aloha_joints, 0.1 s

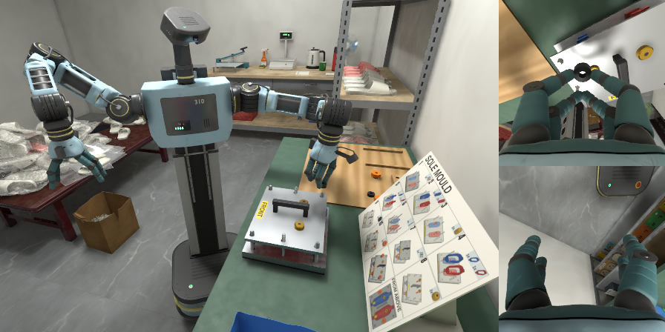R joints 25 132 -21 135 -56 71 112, 303 -360 197, 0 0 -100, 0 100 0, 112, tips 19 -66 131, 19 66 131, -19 66 131, -19 -66 131. L joints 74 61 -60 90 -90 110 -27, 473 346 169, -12 -8 -99, 57 -82 0, 19, tips 19 18 130, 19 -17 131, -19 -5 130, -19 6 130. Torso joints 683. Base. Camera 1104 -11 603, -86 20 -48, 24 97 -3
[1.300, 1.072, -1.040, 1.576, -1.572, 1.928, -0.467, 0.17, 0.019, 0.018, 0.130, 0.019, -0.017, 0.131, -0.019, -0.005, 0.130, -0.019, 0.006, 0.130, 0.431, 2.307, -0.374, 2.354, -0.972, 1.236, 1.951, 1.00, 0.019, -0.066, 0.131, 0.019, 0.066, 0.131, -0.019, 0.066, 0.131, -0.019, -0.066, 0.131, 0.683, 0.000, 0.000, 0.000]

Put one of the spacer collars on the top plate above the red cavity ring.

[1.445, 0.828, -1.202, 1.403, -1.576, 1.877, -0.416, 0.04, 0.019, 0.009, 0.127, 0.019, -0.001, 0.124, -0.019, 0.008, 0.124, -0.019, -0.008, 0.123, 0.434, 2.307, -0.375, 2.353, -0.970, 1.237, 1.949, 1.00, 0.019, -0.066, 0.131, 0.019, 0.066, 0.131, -0.019, 0.066, 0.131, -0.019, -0.066, 0.131, 0.683, 0.000, 0.000, 0.000]
